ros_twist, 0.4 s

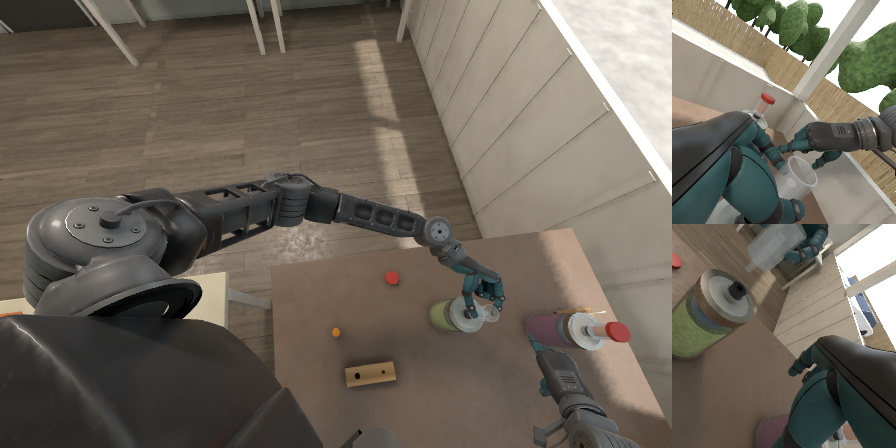R 520 -332 218, 27 -21 -94, 64 77 1, 72, tips 15 -12 123, 15 106 123, 7 43 74, -10 41 66. L 485 -152 283, -51 -77 -38, -83 55 -2, 19, tips 17 -23 124, 17 -69 125, 7 -45 62, -10 -43 56. Base. Head 52 69. Camera 195 44 921, 22 28 -93, 78 -62 0

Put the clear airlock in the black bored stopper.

right_twist: {linear: {x: 0.000, y: 0.000, z: 0.000}, angular: {x: 0.00, y: 0.00, z: 0.00}}
right_gripper: {position: 0.072}
right_thumb: {thumb_x: 0.000, thumb_y: 0.000, thumb_z: 0.000}
right_index: {index_x: 0.000, index_y: 0.000, index_z: 0.000}
right_middle: {middle_x: 0.000, middle_y: 0.000, middle_z: 0.000}
right_ring: {ring_x: 0.000, ring_y: 0.000, ring_z: 0.000}
left_twist: {linear: {x: 0.027, y: -0.008, z: 0.011}, angular: {x: -0.07, y: 0.06, z: 0.09}}
left_gripper: {position: 0.004}
left_thumb: {thumb_x: 0.000, thumb_y: 0.000, thumb_z: 0.000}
left_index: {index_x: 0.000, index_y: 0.000, index_z: 0.000}
left_middle: {middle_x: 0.000, middle_y: 0.000, middle_z: 0.000}
left_ring: {ring_x: 0.000, ring_y: 0.000, ring_z: 0.000}
cmd_vel: {linear: {x: 0.000, y: 0.000}, angular: {z: 0.000}}
head: {pan: 0.00, tilt: 0.00}
